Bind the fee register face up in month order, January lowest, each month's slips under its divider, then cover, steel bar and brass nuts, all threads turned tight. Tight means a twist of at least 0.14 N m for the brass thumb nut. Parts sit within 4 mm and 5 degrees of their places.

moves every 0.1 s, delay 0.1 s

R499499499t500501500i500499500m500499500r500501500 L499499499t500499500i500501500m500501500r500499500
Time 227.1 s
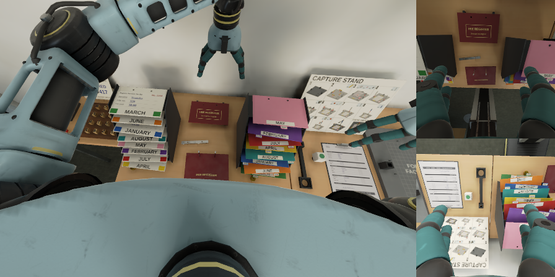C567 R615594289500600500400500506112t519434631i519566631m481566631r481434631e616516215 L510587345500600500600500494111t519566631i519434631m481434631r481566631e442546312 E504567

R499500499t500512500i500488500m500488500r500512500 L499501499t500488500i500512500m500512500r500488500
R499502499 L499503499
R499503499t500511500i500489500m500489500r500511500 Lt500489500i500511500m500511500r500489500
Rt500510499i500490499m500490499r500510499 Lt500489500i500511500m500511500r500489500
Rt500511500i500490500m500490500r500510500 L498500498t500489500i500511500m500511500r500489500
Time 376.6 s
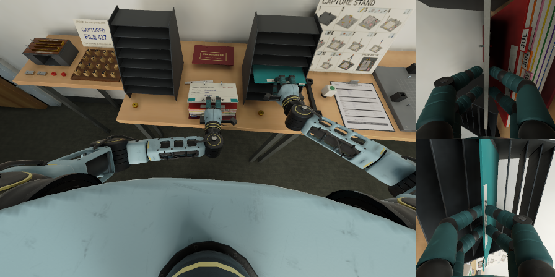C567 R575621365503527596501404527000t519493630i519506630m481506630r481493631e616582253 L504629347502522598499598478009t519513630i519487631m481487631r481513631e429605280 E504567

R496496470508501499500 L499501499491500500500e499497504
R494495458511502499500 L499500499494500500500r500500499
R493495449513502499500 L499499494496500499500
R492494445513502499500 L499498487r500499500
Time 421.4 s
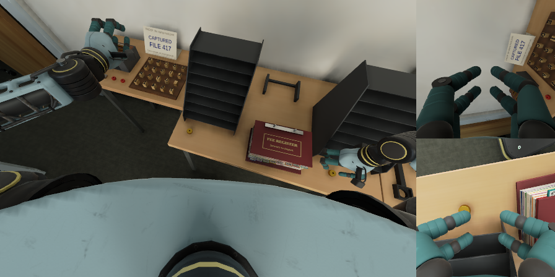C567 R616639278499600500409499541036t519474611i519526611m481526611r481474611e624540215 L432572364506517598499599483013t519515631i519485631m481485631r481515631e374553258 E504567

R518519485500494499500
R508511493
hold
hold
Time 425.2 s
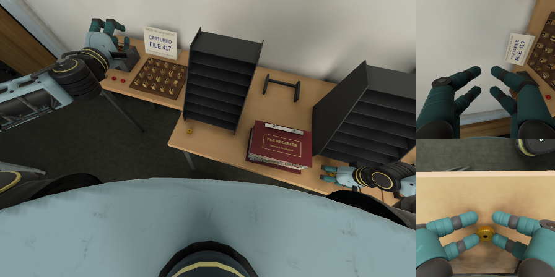C567 R624655272504599513405500531017t519483609i519516609m481517609r481483609e624542216 L432572364506517598499598483013t519515631i519485631m481485631r481515631e374553258 E504567

R497502488t500494500i500507500m500507501r500494502
R498502491t500492501i500508501m500511501r500490502
Rt500493500m500511500r500489501
R499500498i500504500m500506500r500494500
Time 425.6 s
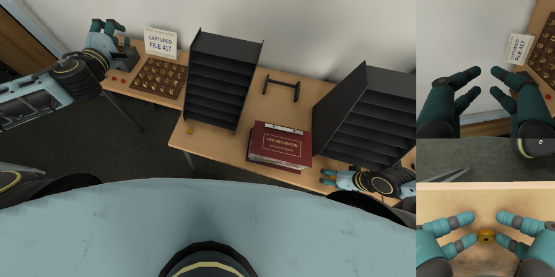C567 R623656269504599513405500531028t519478610i519522609m481523610r481478611e624541215 L432572364506517598499598483013t519515631i519485631m481485631r481515631e374553258 E504567

Rm500500499r500499499
hold
R499498500
R500493500
R500488500499500500500
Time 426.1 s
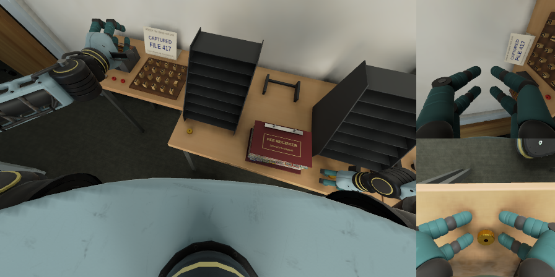C567 R623656269504599513405500531033t519476609i519524609m481525610r481475610e624541214 L432572364506517598499598483013t519515631i519485631m481485631r481515631e374553258 E504567

R502486504495500501500
R503487508491500502500
R503490510490500503500
R503494509491500503500
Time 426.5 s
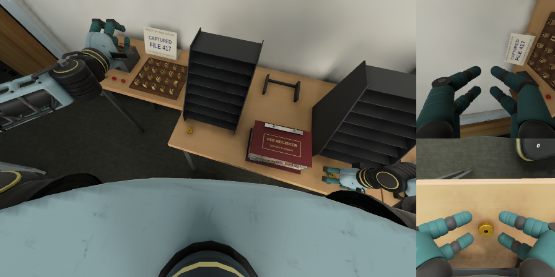C567 R623652270503600508405500531033t519476609i519524609m481525610r481475610e624540214 L432572364506517598499599483013t519515631i519485631m481485631r481515631e374553258 E504567

hold
R500498501497500501500
hold
R499499499
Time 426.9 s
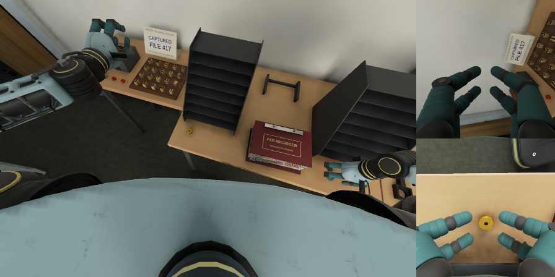C567 R624650272500600500405500531033t519476609i519524609m481525610r481475610e624542217 L432572364506517598499598483013t519515631i519485631m481485631r481515631e374553258 E504567

hold
R500501500t500504500i500496500m500496500r500504500
R501503502
R501507504m500496500r500504500
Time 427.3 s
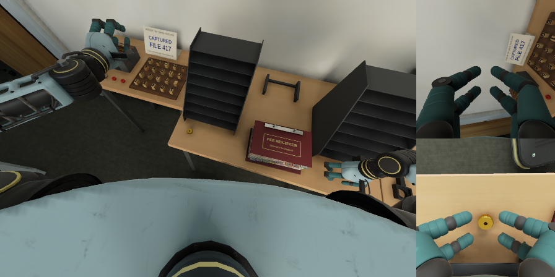C567 R624650272500600500405500531032t519476609i519524609m481525610r481475610e625542218 L432572364506517598499598483013t519515631i519485631m481485631r481515631e374553258 E504567

R500512505t500501499i500498499m500498499r500502499
R500514504501500500500t500503498i500496497m500495497r500505497
R500514502t500501500i500499500m500499500r500501500
R500512500t500504500i500496500m500495500r500505500
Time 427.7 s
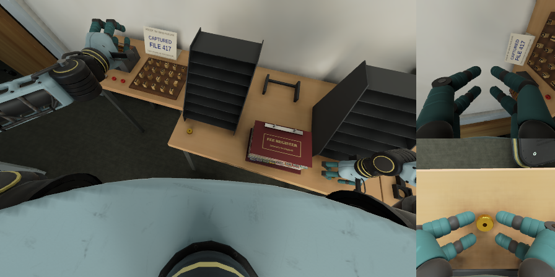C567 R624654274500600500405500531024t519480608i519520608m481521609r481479609e626544221 L432572364506517598499598483013t519515631i519485631m481485631r481515631e374553258 E504567

R500508499t500504501i500496501m500496501r500504501
Rt500504501i500496501
Rt500504500i500496500m500495500r500505500
Rt500505500i500496500m500495500r500505500
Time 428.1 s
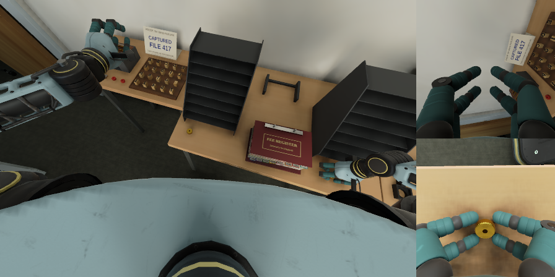C567 R624657274500600500405500531016t519484609i519516609m481516609r481484609e626545223 L432572364506517598499598483013t519515631i519485631m481485631r481515631e374553258 E504567

Rt500505500i500495500m500495500r500505500
Rt500505500m500495500r500505500
Rt500505500i500496500m500495500r500505500
Rt500505500i500495500m500495500r500505500
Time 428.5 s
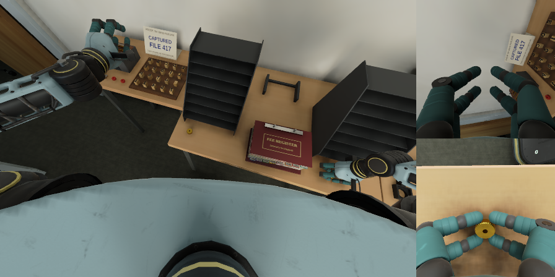C567 R624657274500600500405500531005t519490609i519511609m481511609r481489609e626545223 L432572364506517598499598483013t519515631i519485631m481485631r481515631e374553258 E504567

Rt500503500m500498500r500505500
Rt500498500i500495500m500501500r500499500
Rt500500499i500499499m500499499r500501499
Rt500503498i500497497m500496497r500503497
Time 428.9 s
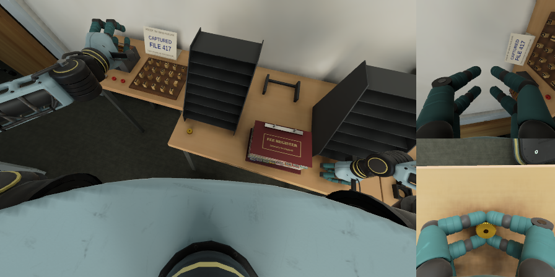C567 R624657274500600500405500531000t519493609i519507609m481508609r481493609e626545223 L432572364506517598499598483013t519515631i519485631m481485631r481515631e374553258 E504567

Rt500505497i500496496m500493496r500506496
Rt500505497i500495495m500493495r500507495
Ri500495496m500494496r500506496
hold
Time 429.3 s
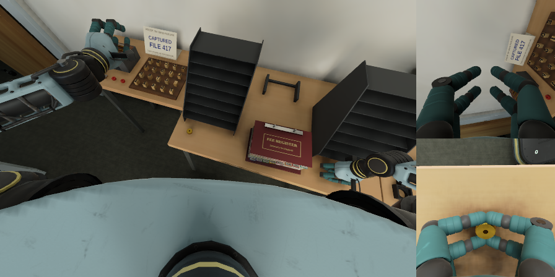C567 R624657274500600500405500531000t519494608i519506608m481506608r481494608e626545223 L432572364506517598499598483013t519515631i519485631m481485631r481515631e374553258 E504567

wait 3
R499498499
R498493500500499500500
R495486501500495500500
R487475504500483500500
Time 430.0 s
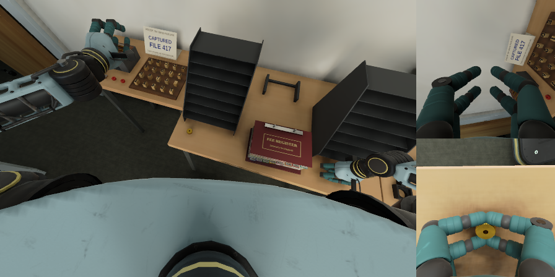C567 R624657274500600500405500530000t519495608i519506607m481506608r481494608e626545223 L432572364506517598499598483013t519515631i519485631m481485631r481515631e374553258 E504567

R476465507500470500500
R465458512500456499500e496493487
R457457516500445500500e498495491
R457462518500437500500
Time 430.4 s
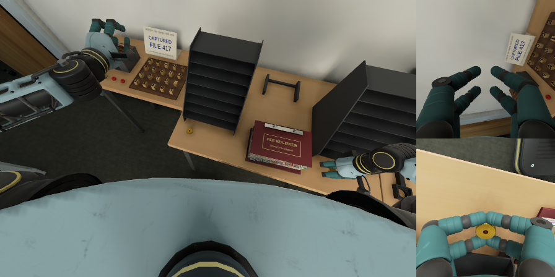C567 R617646276500600500400500501000t519495608i519506607m481506608r481494608e625542218 L432572364506517598499599483013t519515631i519485631m481485631r481515631e374553258 E504567

R460468518500433500500
R465476518499432500500
R470481519499432500500
R472485523500432500500
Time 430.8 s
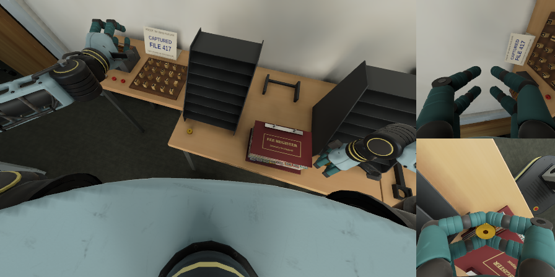C567 R604634283500600500428501431000t519495608i519506607m481506608r481494608e625542220 L432572364506517598499598483013t519515631i519485631m481485631r481515631e374553258 E504567

R472487527500432500500
R467489534500433500500
R462491540500436500500
R460493543500444500500
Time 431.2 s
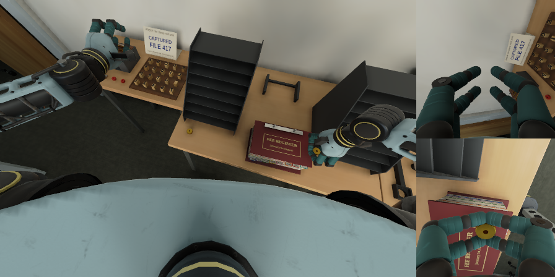C567 R594630292501600500501500400000t519495608i519506607m481506608r481494608e627546230 L432572364506517598499598483013t519515631i519485631m481485631r481515631e374553258 E504567

R462496541500455500500
R470500531501471500500
R480503520501485501500
R490503509
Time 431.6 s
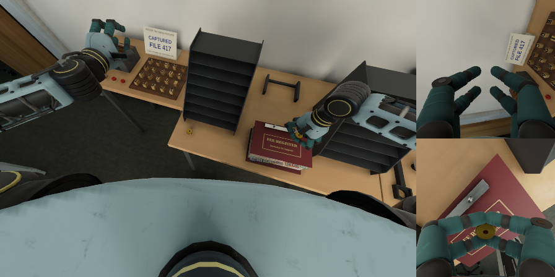C567 R581628306501600499556499417000t519495608i519506607m481506608r481494608e626555247 L432572364506517598499598483013t519515631i519485631m481485631r481515631e374553257 E504567

R496502503
R499501500501500500500
hold
hold
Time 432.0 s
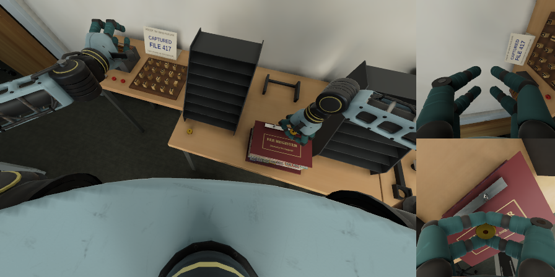C567 R578629309500600500560500420000t519495608i519506607m481506608r481494608e625557251 L432572364506517598499598483013t519515631i519485631m481485631r481515631e374553257 E504567

R504500502500502500500
R510500506500504500500
R516501510500507500500
R519502513500508500500
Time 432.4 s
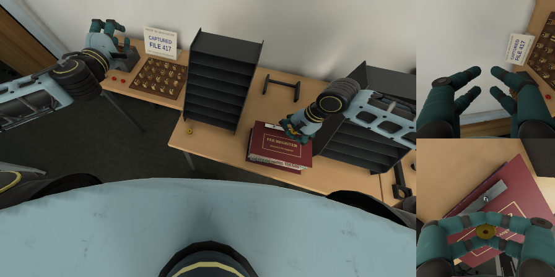C567 R579630310500600500558500419000t519495608i519506607m481506608r481494608e625557251 L432572364506517598499598483013t519515631i519485631m481485631r481515631e374553257 E504567

R517504511500507500500e500497503
R511505508
hold
R502501500
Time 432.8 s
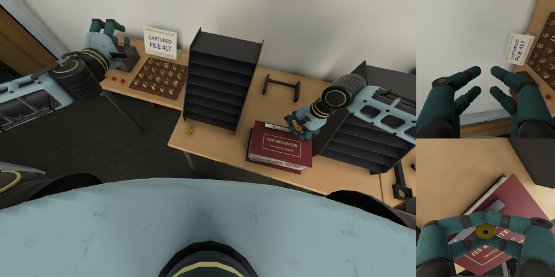C567 R585631314500600500552500414000t519495608i519506607m481506608r481494608e625556251 L432572364506517598499598483013t519515631i519485631m481485631r481515631e374553257 E504567

hold
hold
hold
hold
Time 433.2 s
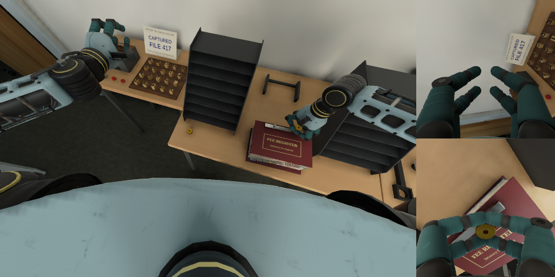C567 R586631314500600500551500414000t519495608i519506607m481506608r481494608e625556252 L432572364506517598499598483013t519515631i519485631m481485631r481515631e374553257 E504567

R500501500
R499502500
R499504499
R499504499
R500505499
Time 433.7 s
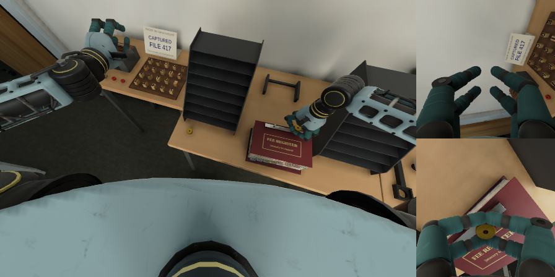C567 R585632314500600500551500414000t519495608i519506607m481506608r481494608e625557252 L432572364506517598499598483013t519515631i519485631m481485631r481515631e374553257 E504567

R500505499500501500500
R500505499
hold
R500502499
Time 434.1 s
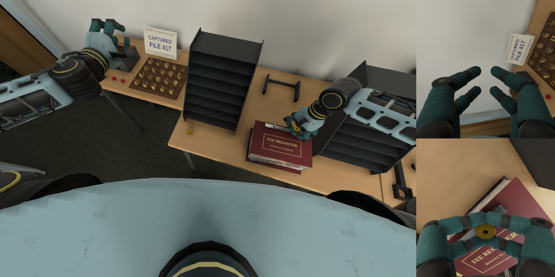C567 R585634314500600500551500414000t519495608i519506607m481506608r481494608e625557252 L432572364506517598499598483013t519515631i519485631m481485631r481515631e374553257 E504567

Rt500502499i500497498m500496498r500503498
Rr500504498
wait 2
R500500500501525500500t500503498i500495497m500494496r500505496
R500500500501549500500t500504498r500506496
